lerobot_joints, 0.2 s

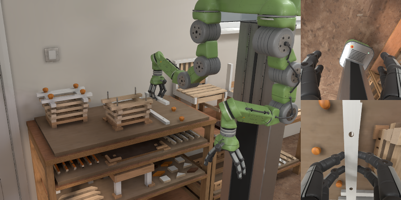R joints 88 -10 50 69 126 139 35, 97 -608 151, 0 0 -100, 100 6 0, 22, tips 18 -18 146, 18 20 146, -18 19 146, -18 -19 146. L joints -2 -37 20 125 128 137 -120, 264 190 110, 0 0 -100, 34 -94 0, 126, tips 18 74 147, 18 -74 147, -18 -74 147, -18 74 147. Torso joints 802. Base. Camera 1069 965 770, -48 -82 -33, -86 50 1
{"right_j1.pos": 87.6, "right_j2.pos": -9.6, "right_j3.pos": 49.9, "right_j4.pos": 68.6, "right_j5.pos": 126.4, "right_j6.pos": 139.4, "right_j7.pos": 35.2, "right_grip.pos": 17, "right_thumb_x.pos": 18.4, "right_thumb_y.pos": -17.7, "right_thumb_z.pos": 146.0, "right_index_x.pos": 18.4, "right_index_y.pos": 20.1, "right_index_z.pos": 145.8, "right_middle_x.pos": -18.4, "right_middle_y.pos": 19.2, "right_middle_z.pos": 145.9, "right_ring_x.pos": -18.4, "right_ring_y.pos": -18.7, "right_ring_z.pos": 145.8, "left_j1.pos": -2.1, "left_j2.pos": -37.3, "left_j3.pos": 19.9, "left_j4.pos": 125.0, "left_j5.pos": 127.9, "left_j6.pos": 137.4, "left_j7.pos": -119.9, "left_grip.pos": 100, "left_thumb_x.pos": 18.4, "left_thumb_y.pos": 74.0, "left_thumb_z.pos": 146.6, "left_index_x.pos": 18.4, "left_index_y.pos": -74.1, "left_index_z.pos": 146.5, "left_middle_x.pos": -18.4, "left_middle_y.pos": -74.1, "left_middle_z.pos": 146.5, "left_ring_x.pos": -18.4, "left_ring_y.pos": 74.1, "left_ring_z.pos": 146.5, "t1.pos": 802.1, "forward.pos": 0.0, "left.pos": 0.0, "turn_left.pos": 0.0}

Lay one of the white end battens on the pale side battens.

{"right_j1.pos": 82.7, "right_j2.pos": -10.5, "right_j3.pos": 57.1, "right_j4.pos": 66.5, "right_j5.pos": 119.3, "right_j6.pos": 148.8, "right_j7.pos": 34.4, "right_grip.pos": 6, "right_thumb_x.pos": 18.4, "right_thumb_y.pos": 1.7, "right_thumb_z.pos": 137.0, "right_index_x.pos": 18.4, "right_index_y.pos": -6.9, "right_index_z.pos": 133.8, "right_middle_x.pos": -18.4, "right_middle_y.pos": -9.6, "right_middle_z.pos": 132.4, "right_ring_x.pos": -18.4, "right_ring_y.pos": 8.3, "right_ring_z.pos": 133.8, "left_j1.pos": -2.0, "left_j2.pos": -37.3, "left_j3.pos": 19.9, "left_j4.pos": 125.0, "left_j5.pos": 127.9, "left_j6.pos": 137.4, "left_j7.pos": -119.9, "left_grip.pos": 100, "left_thumb_x.pos": 18.4, "left_thumb_y.pos": 74.0, "left_thumb_z.pos": 146.6, "left_index_x.pos": 18.4, "left_index_y.pos": -74.1, "left_index_z.pos": 146.5, "left_middle_x.pos": -18.4, "left_middle_y.pos": -74.1, "left_middle_z.pos": 146.5, "left_ring_x.pos": -18.4, "left_ring_y.pos": 74.1, "left_ring_z.pos": 146.5, "t1.pos": 802.1, "forward.pos": 0.0, "left.pos": 0.0, "turn_left.pos": 0.0}
